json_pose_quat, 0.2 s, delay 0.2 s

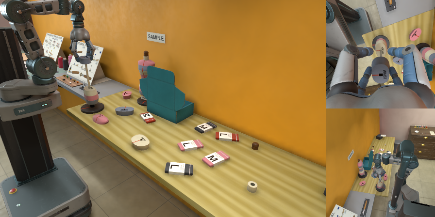R 141 360 311, 0 0 -100, 87 50 0, 68, tips 0 -39 157, 39 0 157, 0 48 159, -48 0 159. Base. Camera 1449 -173 634, -68 59 -44, 66 75 -1
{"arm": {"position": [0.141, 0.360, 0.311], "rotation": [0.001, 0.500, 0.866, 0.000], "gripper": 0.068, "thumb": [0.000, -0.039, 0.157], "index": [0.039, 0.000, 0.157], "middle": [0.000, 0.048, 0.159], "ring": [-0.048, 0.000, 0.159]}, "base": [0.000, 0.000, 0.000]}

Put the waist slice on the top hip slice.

{"arm": {"position": [0.141, 0.360, 0.297], "rotation": [0.006, 0.500, 0.866, 0.001], "gripper": 0.053, "middle": [0.000, 0.000, 0.138], "ring": [0.001, 0.000, 0.138]}}
